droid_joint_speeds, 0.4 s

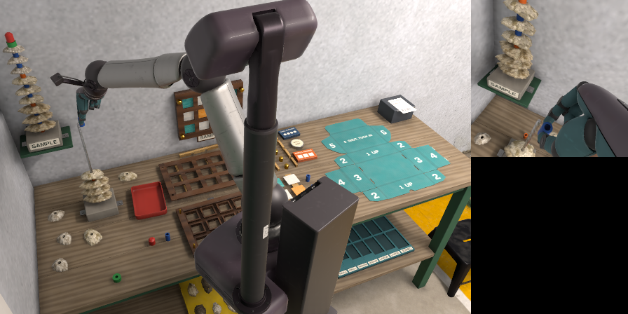R joints -12 30 5 78 -20 34 54, 684 173 409, 10 29 -95, 94 -34 0, 2, tips 15 36 124, 16 61 125, 7 45 63, -10 43 56, -22 42 51. Torso joints 811. Base. Camera -425 540 1152, 57 -52 -64, -67 -74 1

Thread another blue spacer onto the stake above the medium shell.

[-0.01, 0.07, -0.01, -0.09, 0.00, 0.02, -0.01, 1.00, 0.000, 0.000, 0.000, 0.000, 0.000, 0.000, 0.000, 0.000, 0.000, 0.000, 0.000, 0.000, 0.000, 0.000, 0.000, 0.000, 0.000, 0.000, 0.000]
